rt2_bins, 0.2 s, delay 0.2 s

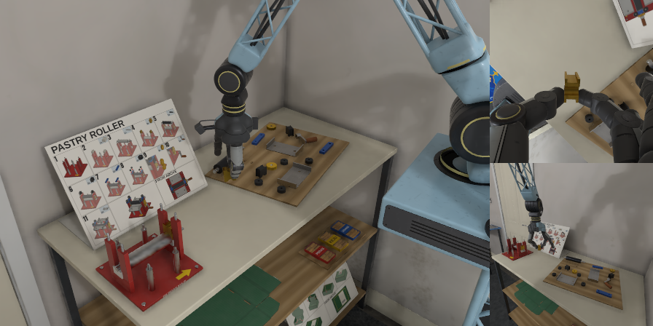R 622 151 1017, 5 -3 -100, 74 -67 6, 12, tips 0 -19 175, 30 95 176, 0 16 177, -30 94 176. Camera -66 1014 1707, 51 -68 -52, -80 -60 -1

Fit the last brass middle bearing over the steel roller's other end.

0 132 172 137 127 126 101 255 128 128 128 128 128 128 128 128 128 128 128 128
